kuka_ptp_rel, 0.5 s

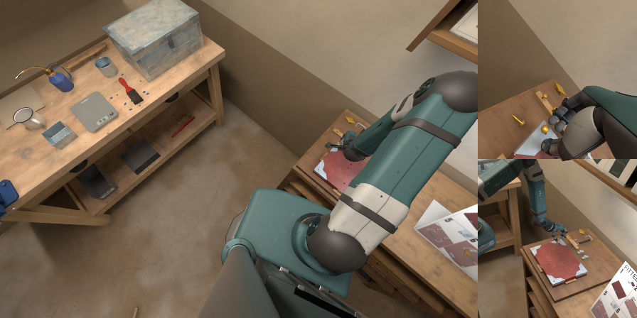R joints 12 57 120 -40 -5, 554 -93 75, 11 -8 -99, 98 -14 12, 22, tips 15 28 124, 24 65 125, 7 64 125. Torso joints 821. Camera -8 196 907, 33 15 -93, 41 -91 0

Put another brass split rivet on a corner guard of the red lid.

PTP_REL {A1 0.00, A2 -1.48, A3 0.74, A4 0.75, A5 0.00}
GRIP(20.9)
SET_thumb({thumb_x -0.1, thumb_y 2.1, thumb_z -0.1})
